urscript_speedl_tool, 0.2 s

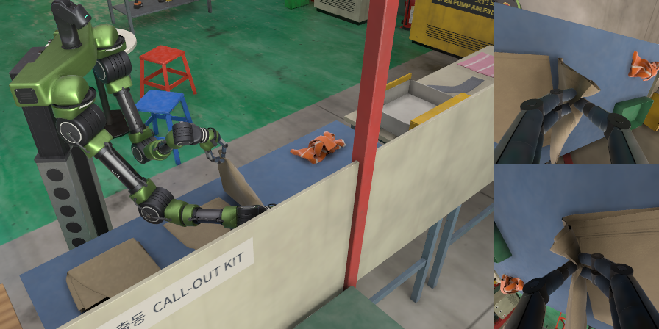R 65 1237 1249, 24 90 36, -74 41 -54, 0, tips 0 -7 146, 12 10 146, -12 10 146. L -147 1124 1560, 36 91 21, 72 -41 55, 0, tips 0 3 143, 12 -9 145, -12 -10 146. Base. Camera 1367, -2 60 80, 100 4 0

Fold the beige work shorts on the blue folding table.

speedl(in_tool([0.002, 0.002, 0.001, 0.00, 0.00, 0.00]), a=5) # right
rq_move(255) # right
set_thumb([0.000, 0.000, 0.000]) # right
set_index([0.000, 0.000, 0.000]) # right
set_middle([0.000, 0.000, 0.000]) # right
speedl(in_tool([0.000, 0.000, 0.000, 0.00, 0.00, 0.00]), a=5) # left
rq_move(255) # left
set_thumb([0.000, 0.000, 0.000]) # left
set_index([0.000, 0.000, 0.000]) # left
set_middle([0.000, 0.000, 0.000]) # left
set_base([0.000, 0.000, 0.00])
